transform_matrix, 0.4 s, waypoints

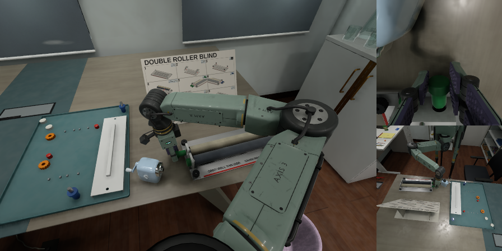R 646 72 786, 5 -15 -99, 95 32 0, 28. Base. Head 2 45. Camera 238 3 1343, 71 2 -70, 3 -100 0
matrix: -0.317 0.947 0.047 0.646 0.935 0.321 -0.151 0.072 -0.158 -0.004 -0.987 0.786; gripper: 0.028
base: 0.000 0.000 0.000
head: 0.031 0.780

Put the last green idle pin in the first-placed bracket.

matrix: -0.318 0.947 0.047 0.649 0.935 0.321 -0.151 0.065 -0.158 -0.004 -0.987 0.786; gripper: 0.001
head: 0.033 0.781
